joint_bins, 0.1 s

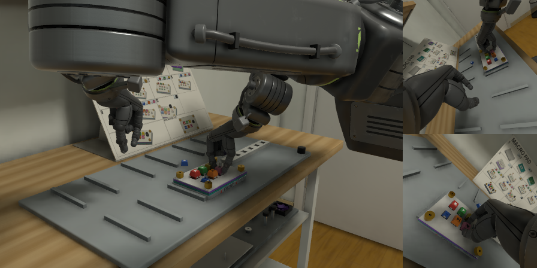R joints 107 -1 -123 122 55 -77 136, 379 45 51, 1 0 -100, 100 -4 1, 3, tips 12 28 104, 13 51 105, 5 37 54, -8 33 49, -17 32 45. L joints 115 72 -121 113 118 -50 -43, 446 243 139, 0 0 -100, -32 95 0, 11, tips 12 -23 104, 12 -56 105, 6 -36 62, -8 -33 56, -18 -33 50. Torso joints 670. Base. Camera -41 673 361, 58 -76 -30, -79 -61 3

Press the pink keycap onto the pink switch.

128 128 128 128 128 128 128 0 128 128 128 128 128 128 128 128 128 128 128 128 128 128 128 128 128 128 128 128 128 128 35 128 128 128 128 128 128 128 128 128 128 128 128 128 128 128 128 128 128 128
